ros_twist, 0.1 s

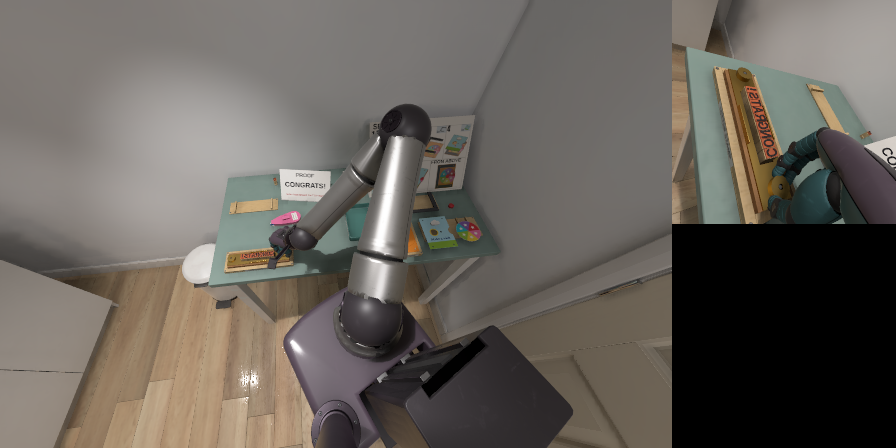R 425 66 42, 0 0 -100, 94 34 0, 17, tips 15 30 124, 24 62 125, 7 62 125, -10 41 57, -21 40 52. Base. Head -32 56. Camera 2 115 790, 47 -30 -83, -53 -85 0

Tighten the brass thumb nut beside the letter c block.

twist: {linear: {x: 0.004, y: 0.001, z: 0.008}, angular: {x: 0.01, y: 0.00, z: -2.17}}
gripper: {position: 0.003}
thumb: {thumb_x: 0.000, thumb_y: 0.000, thumb_z: 0.000}
index: {index_x: 0.000, index_y: 0.000, index_z: 0.000}
middle: {middle_x: 0.000, middle_y: 0.000, middle_z: 0.000}
ring: {ring_x: 0.000, ring_y: 0.000, ring_z: 0.000}
little: {little_x: 0.000, little_y: 0.000, little_z: 0.000}
cmd_vel: {linear: {x: 0.000, y: 0.000}, angular: {z: 0.00}}
head: {pan: 0.00, tilt: 0.00}
